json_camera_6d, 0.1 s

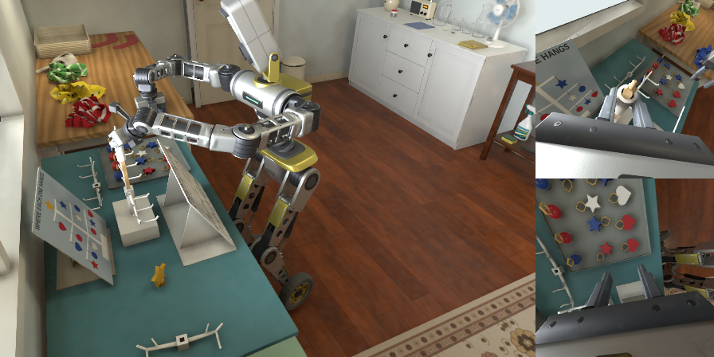R -466 -231 1645, 1 76 65, 90 -29 32, 45. L -489 -120 1293, -66 23 71, 57 -47 68, 25. Base. Camera 1026, 2 -82 -58
{"right": {"position": [-0.466, -0.231, 1.645], "rotation": [-0.435, -0.586, 0.684, 0.900, -0.291, 0.323], "gripper": 0.045}, "left": {"position": [-0.489, -0.120, 1.293], "rotation": [-0.491, -0.853, -0.178, 0.568, -0.468, 0.677], "gripper": 0.025}, "base": [0.000, 0.000, 0.000]}

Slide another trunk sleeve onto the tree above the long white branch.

{"right": {"position": [-0.466, -0.231, 1.645], "rotation": [-0.435, -0.586, 0.683, 0.900, -0.291, 0.323], "gripper": 0.045}, "left": {"position": [-0.490, -0.076, 1.324], "rotation": [-0.492, -0.852, -0.177, 0.568, -0.468, 0.677], "gripper": 0.000}, "base": [0.000, 0.000, 0.000]}
